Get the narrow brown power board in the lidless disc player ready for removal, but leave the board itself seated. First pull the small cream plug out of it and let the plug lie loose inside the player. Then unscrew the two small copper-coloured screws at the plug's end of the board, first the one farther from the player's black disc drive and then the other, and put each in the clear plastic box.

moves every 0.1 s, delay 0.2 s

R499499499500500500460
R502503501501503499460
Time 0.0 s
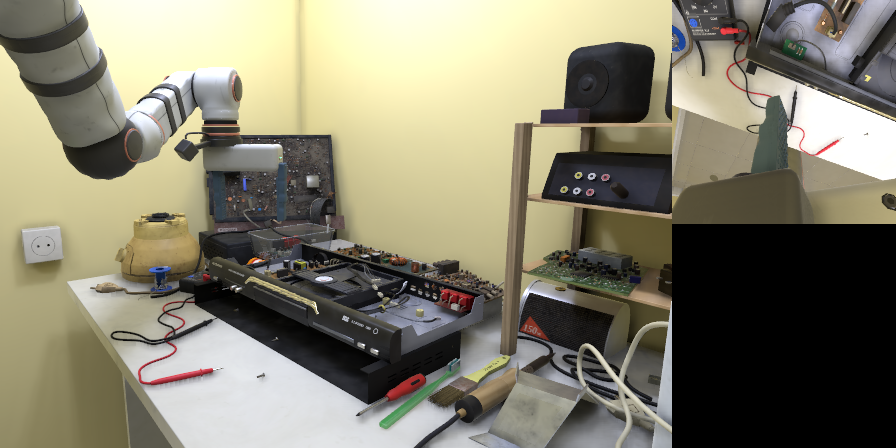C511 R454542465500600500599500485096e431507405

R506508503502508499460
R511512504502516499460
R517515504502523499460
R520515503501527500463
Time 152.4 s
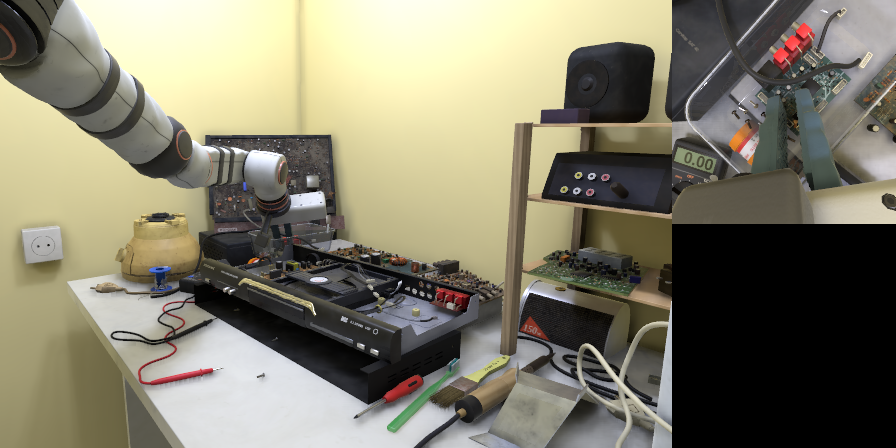C511 R474565516504578563599489507012e442509421

hold
R499491493
R499483487
R498477480
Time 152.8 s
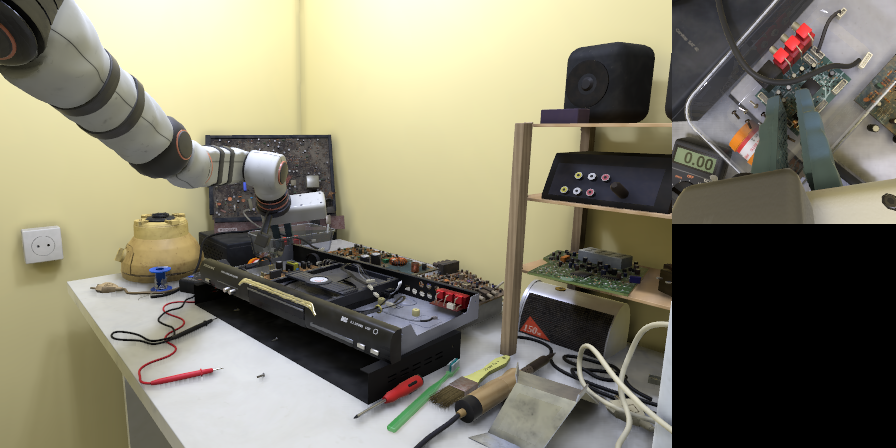C511 R474565516504578563599489507012e442511420

R497474478500502501500
R498479479499511506500
R500487481498521511500
R502495481497530516500
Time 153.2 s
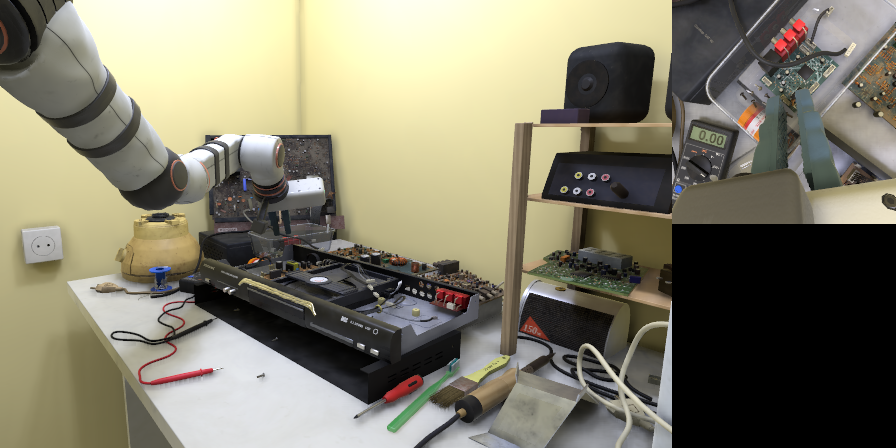C511 R473555507505578563600491503012e442521411

R503499479497536518500
R503502477497538519500
R503503475497539519500
R502503475496539518500
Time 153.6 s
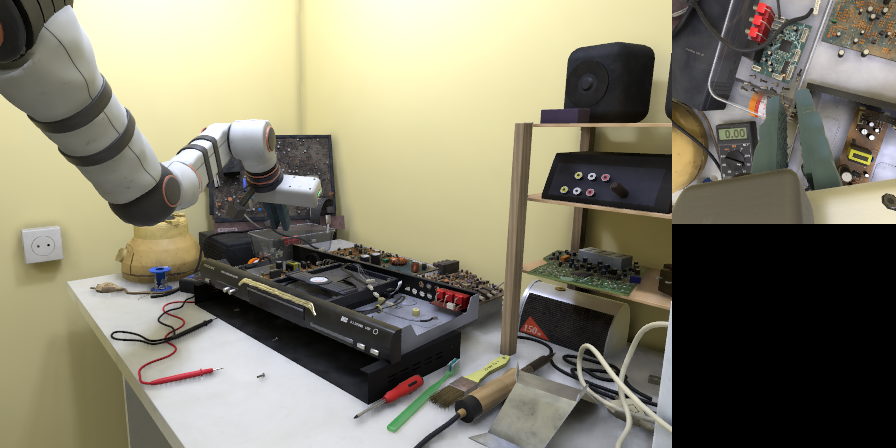C511 R474553499514582555589513457012e440524408

R501503475496539517500
R501504474497539517500
R501504474497539516500
R501503474497540515500
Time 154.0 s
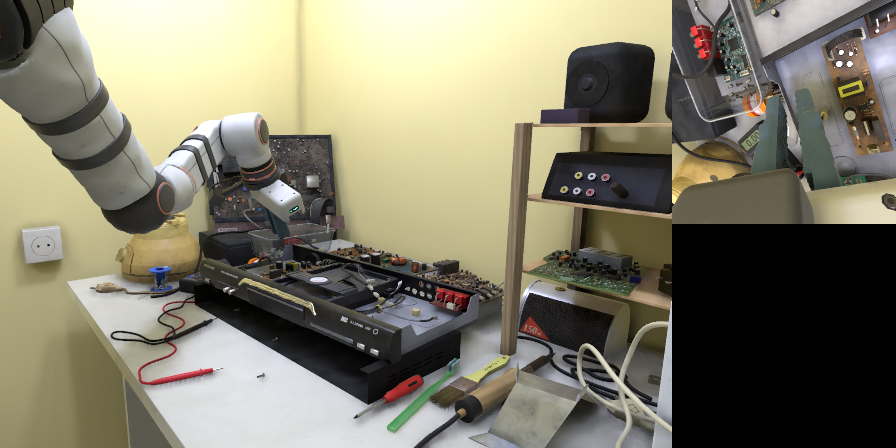C511 R475554488520589541544529415012e440526406

R499503474497540515500
R498503475497540515500
R499504475497540514500
R498504474496540514500
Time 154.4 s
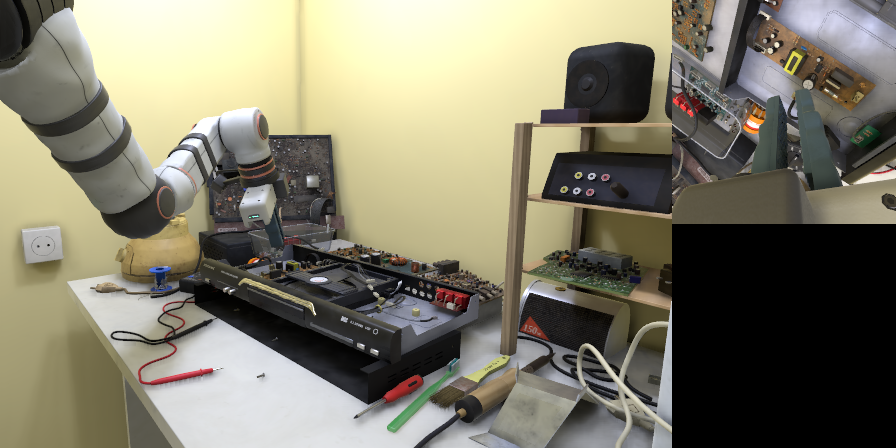C511 R476556477518595525481529406012e441526405

R497505474495540513500
R496507478494537512500
R496510482493533511500
R497512488494526508500
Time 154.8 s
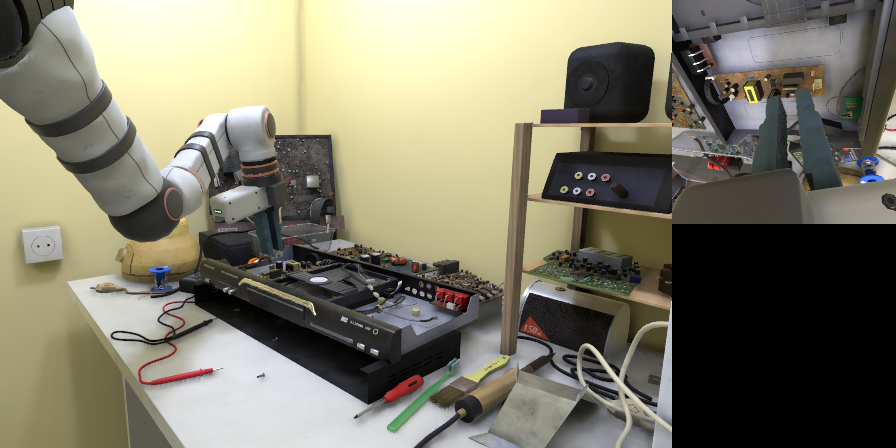C511 R475558466510599510426514434012e445527402

R497513493495518505500
R498512497497509503500
R499510499
R499505499
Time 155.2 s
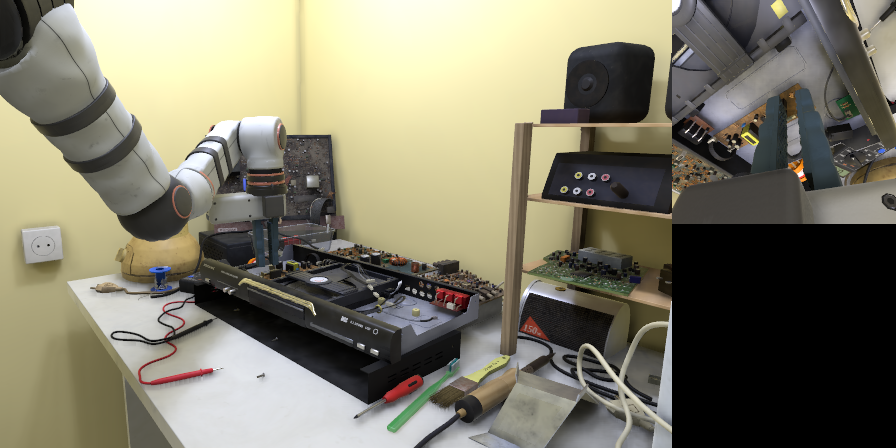C511 R474563462501600500407501463012e446526403

hold
hold
R498502501
R498504501
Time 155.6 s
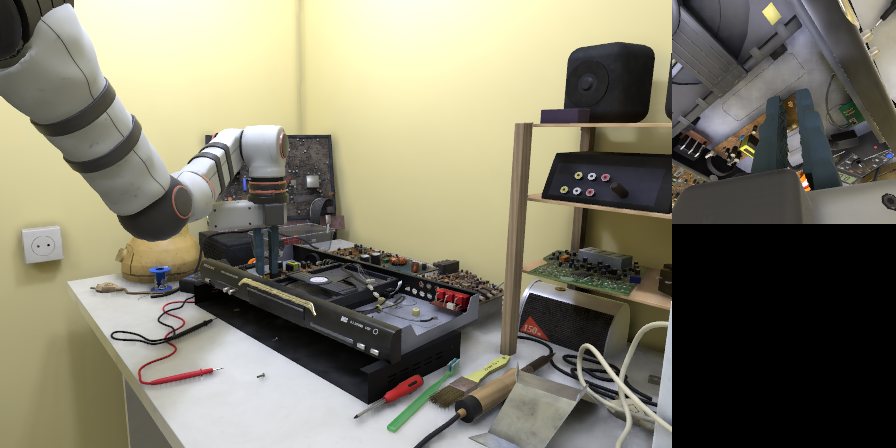C511 R474565462500600499407500463012e446526402

R499505501
R499505500
R499504499
R499504499
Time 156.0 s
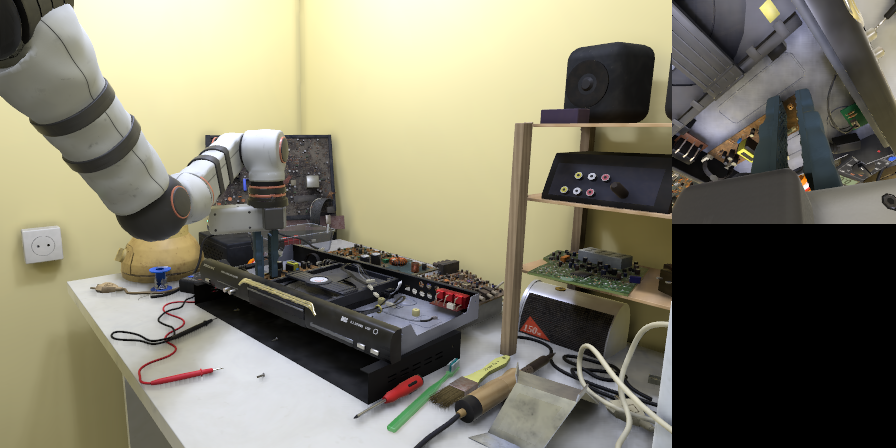C511 R474568462500600499407500463012e446526402

R498502499
hold
hold
R499500499500500500488
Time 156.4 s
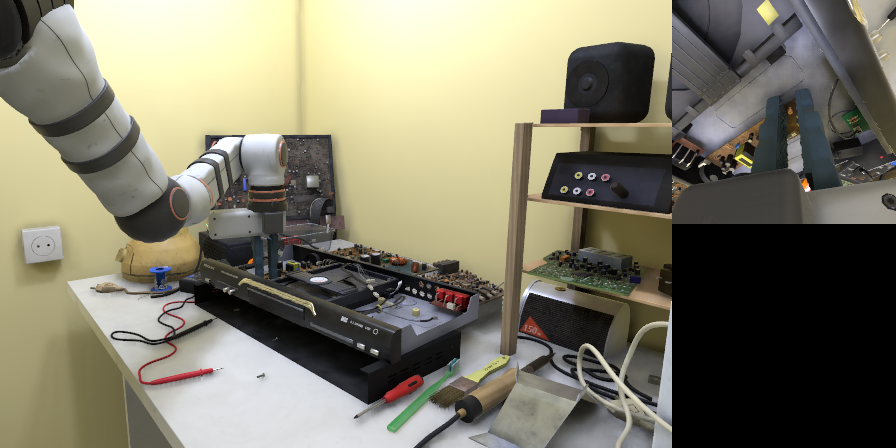C511 R473569462500600500407500463012e445527402

hold
hold
R499499500
hold
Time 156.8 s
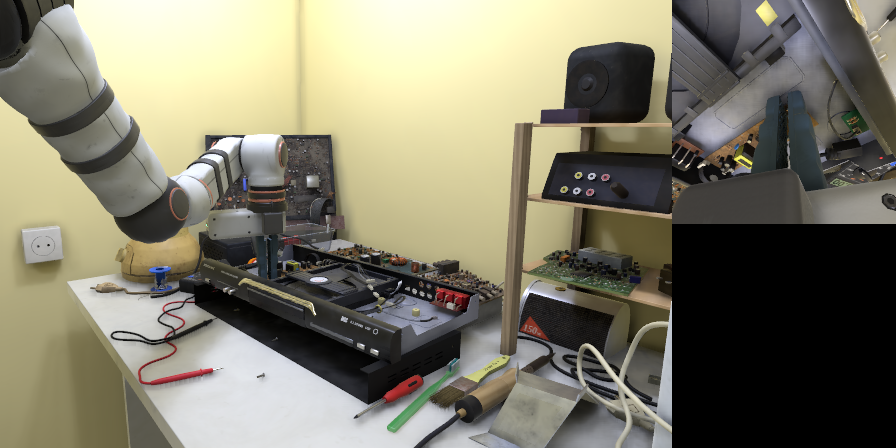C511 R473569462500600499407500463005e445527402

hold
hold
hold
R499498500
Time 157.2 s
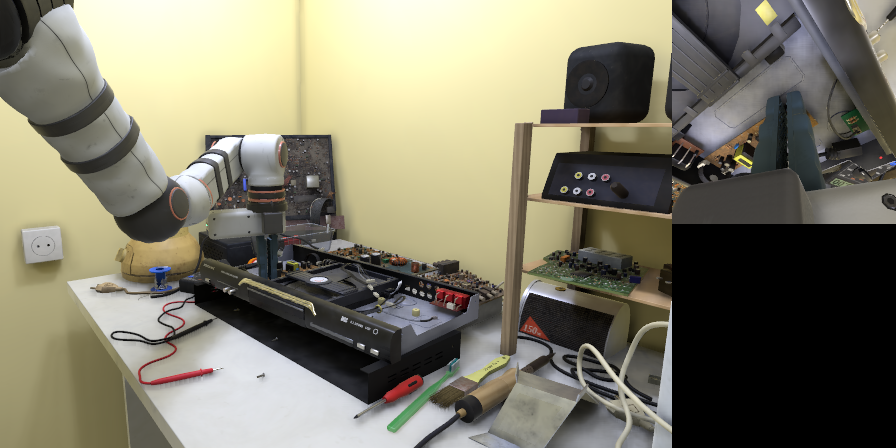C511 R473569462500600499407500463005e445527402

R499497500
R499495499
R499494499
R499493499
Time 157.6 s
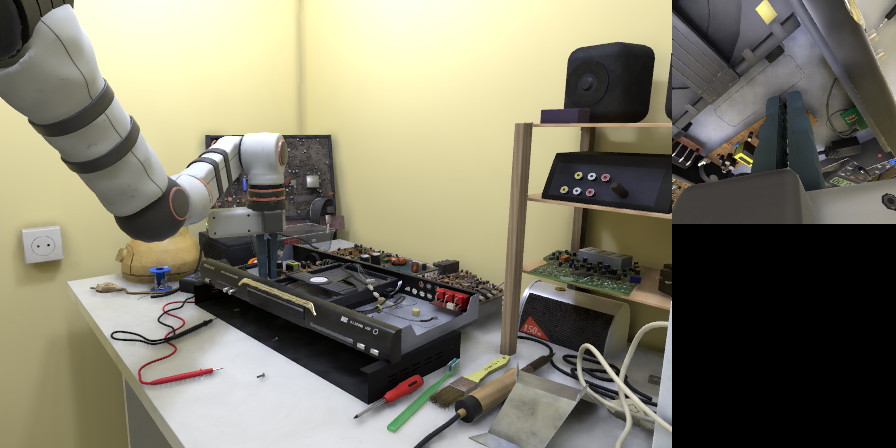C511 R473568462500600500407500463005e445527402

R499492500
hold
R500498499
hold
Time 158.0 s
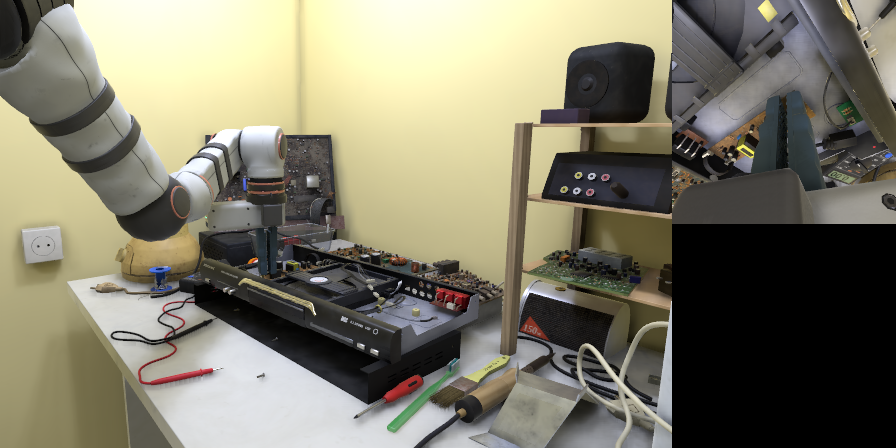C511 R473565462500600500407500463005e446526403

R499499499
R499498500501499500500
R499493501502494498500
R500488503503488496500
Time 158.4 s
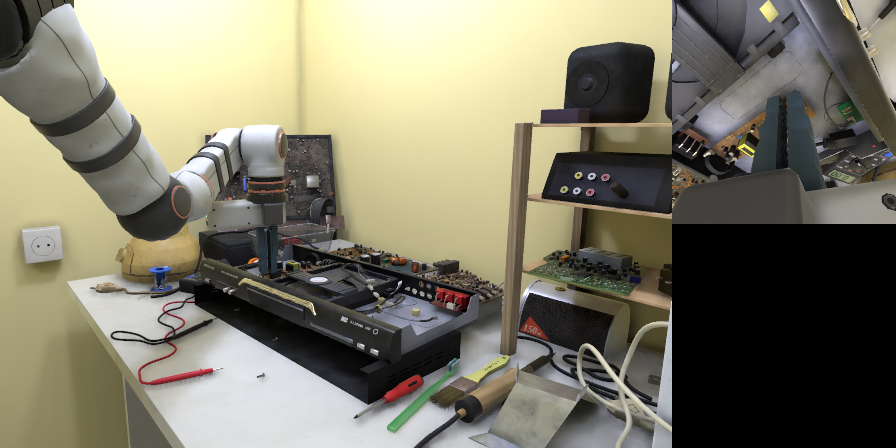C511 R473565462500600500407500463005e446526402

R501484508504477493500
R502482514505468490500
R503484519505463489500
R503487522504461488500
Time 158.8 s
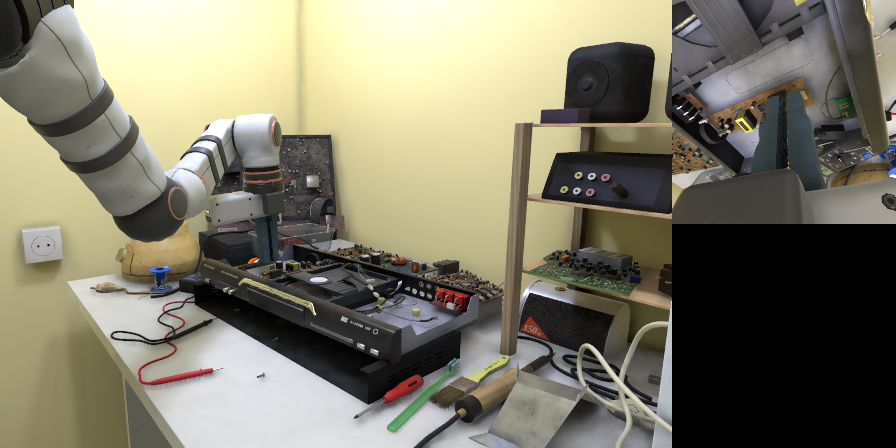C511 R474559466509599508425512435005e444526403

R502491524504460487500
R501494524504459486500
R500495524503459485500
R499496525503459485500
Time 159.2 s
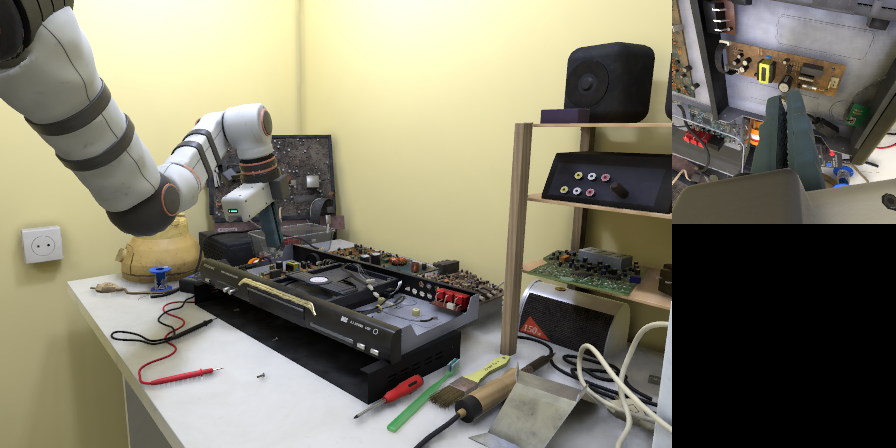C511 R476555476517596523480526406005e441525406

R498496525503460485500
R498496524503460484500
R497496524504460483500
R496496524504460483500
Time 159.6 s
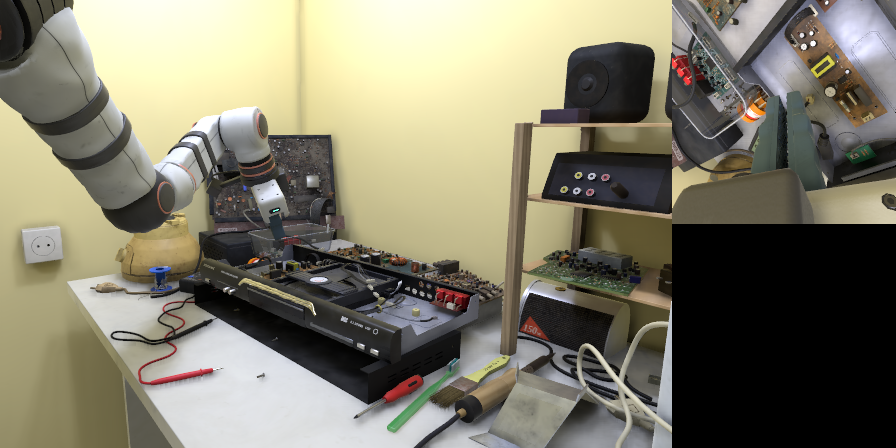C511 R476553488520590538545527415005e439525407

R496496524504460483500
R496496524504461482500
R495497522504462482500
R495499519504464482500
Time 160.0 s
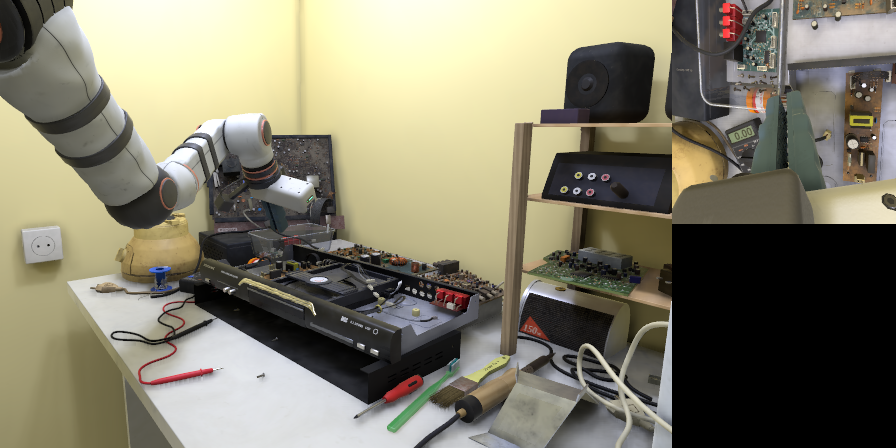C511 R474552499514583554590512459005e440523409

R496503516504470485500
R498508513503478489500
R499514513502488494500
R500519515
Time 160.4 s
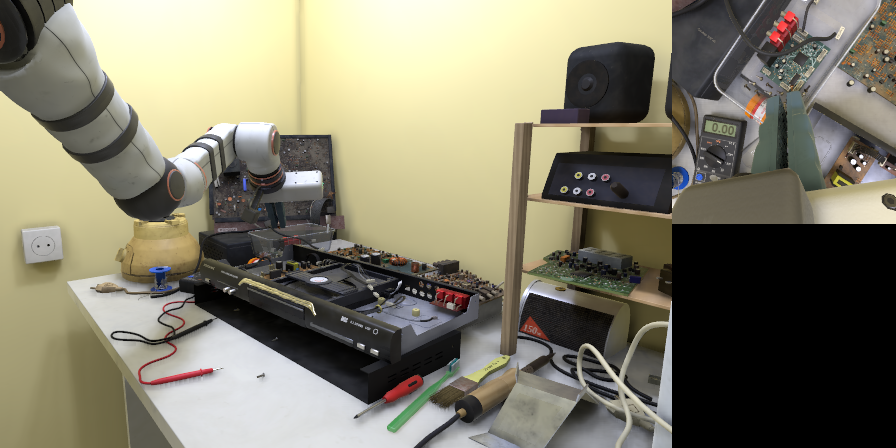C511 R473554506505578562599491504005e442521411

R500520517
R500519515
R500515511
R500509506500501500510
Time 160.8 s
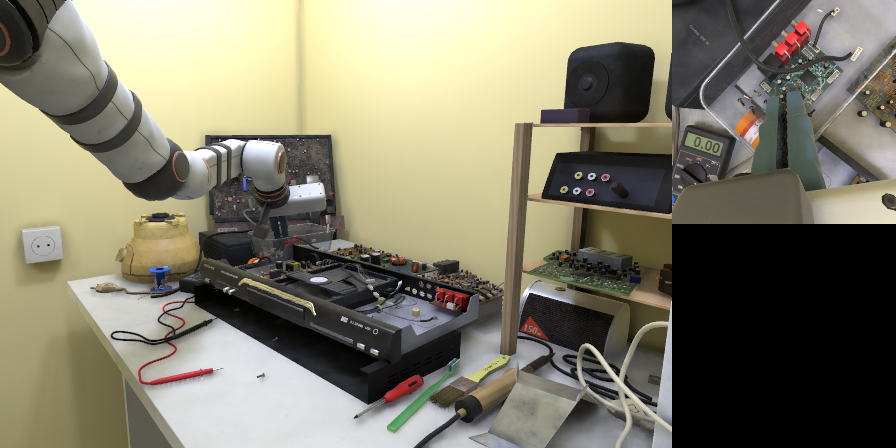C511 R473562514504578563599489507005e442513418

R499504502500500500506
hold
hold
R499499499500501500500
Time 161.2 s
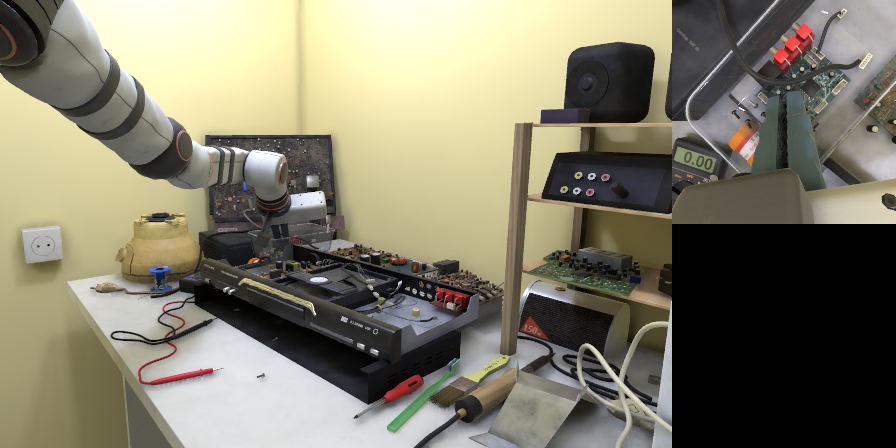C511 R474565516504578563599489507005e442509421

hold
hold
hold
hold
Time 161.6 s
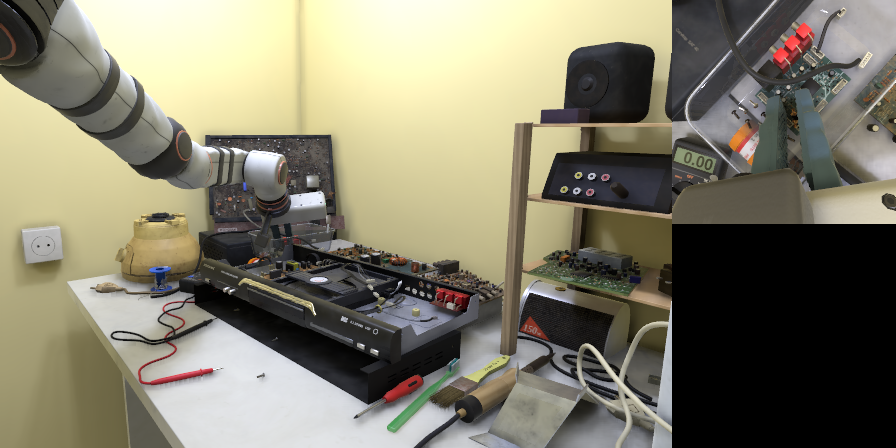C511 R474565516504578563599489507012e442509421

hold
hold
hold
hold
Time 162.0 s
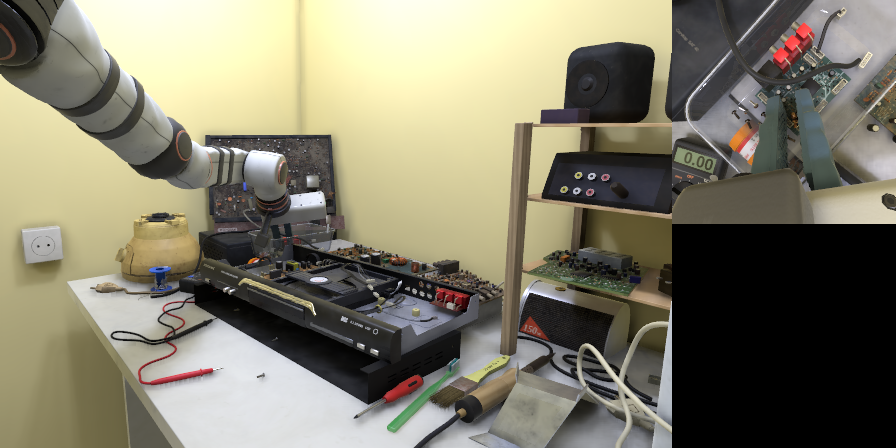C511 R474565516504578563599489507012e442509421

hold
hold
hold
R499491493
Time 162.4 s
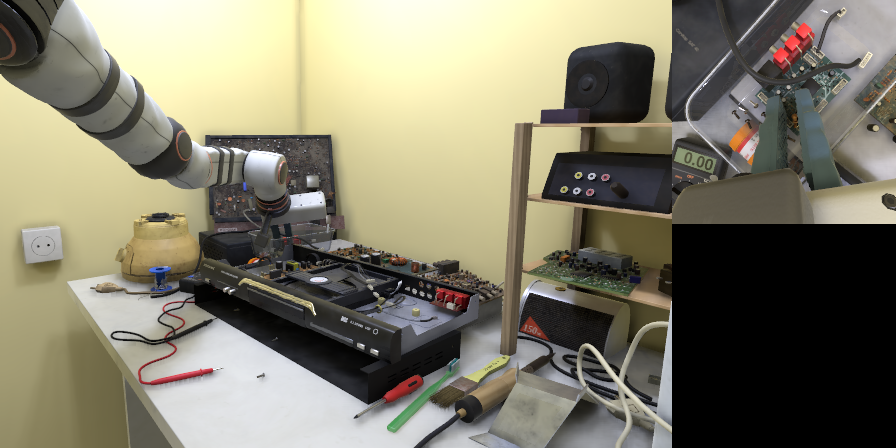C511 R474565516504578563599489507012e442509421

R498481485500500500540
R497472475500500500540
R495465468500500500540
R491464464500499500538
